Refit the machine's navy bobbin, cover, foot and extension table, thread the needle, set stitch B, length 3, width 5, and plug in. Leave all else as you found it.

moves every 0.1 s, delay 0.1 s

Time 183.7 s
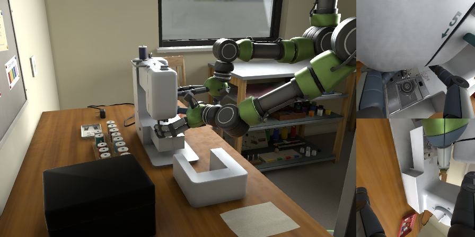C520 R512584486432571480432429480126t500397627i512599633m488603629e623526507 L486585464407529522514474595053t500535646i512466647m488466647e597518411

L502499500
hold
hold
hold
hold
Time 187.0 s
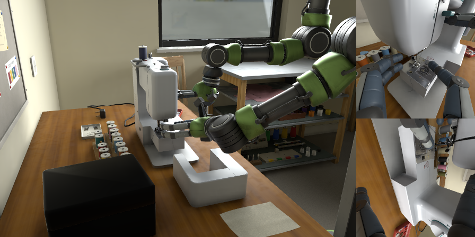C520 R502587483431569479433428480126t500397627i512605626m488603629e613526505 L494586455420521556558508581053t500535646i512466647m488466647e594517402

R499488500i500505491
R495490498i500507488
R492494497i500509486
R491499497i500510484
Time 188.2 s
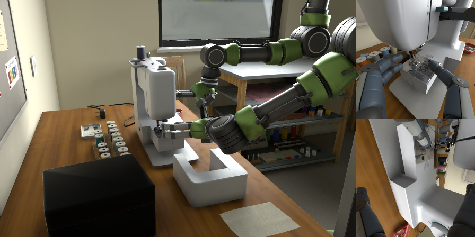C520 R500588483431569479434428480126t500397627i512611620m488603629e612526505 L494586455420521557559511580053t500535646i512466647m488466647e594517402

Ri500504490
Ri500504490
Ri500504490
Ri500504491
Ri500504491 L499500499
Ri500504491
Ri500504491
Ri500504491
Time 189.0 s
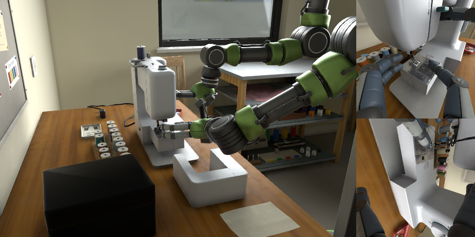C520 R500588483431569479434428480126t500397627i512611620m488603629e612526505 L494586455420521557559511580053t500535646i512466647m488466647e593517402

Ri500504491
Ri500504491
Ri500504491
R495498498i500504491
R495499498i500504491
R494500498i500504491
R494501498i500504491
R493502498i500504491
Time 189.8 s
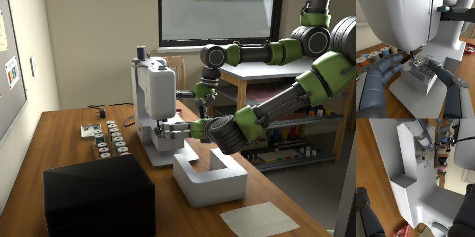C520 R500588483431569479434428480126t500397627i512612619m488603629e612526505 L494586455420521557559511580053t500535646i512466647m488466647e593517402

R493502498i500503492
R493503497i500503492
R493503497i500502493
R493504497i500502493
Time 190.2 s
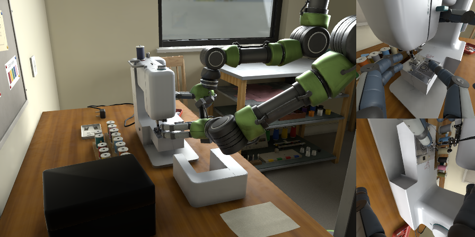C520 R500589482430568479435427480126t500397627i512613617m488603629e611526505 L494586455420521557559511580053t500535646i512466647m488466647e593517402

R493503498i500502493
R493503498i500502493
R493502498i500502493
R493501498i500502493
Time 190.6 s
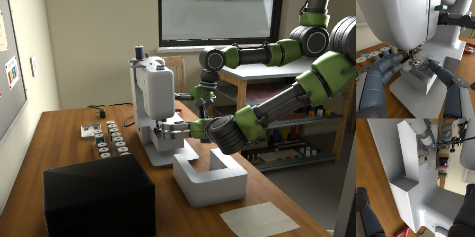C520 R499590482430568479435427480126t500397627i512613617m488603629e610526505 L494586455420521557559511580053t500535646i512466647m488466647e593517402

R494500498i500502493
Ri500502493
Ri500503493
Ri500503492
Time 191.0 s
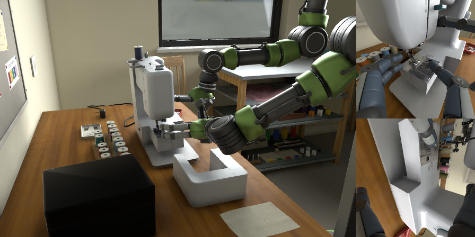C520 R498591482431569479434427480126t500397627i512613618m488603629e609526505 L494586455420521557559511580053t500535646i512466647m488466647e593517402

Ri500504491
Ri500504490
Ri500505490
Ri500506489
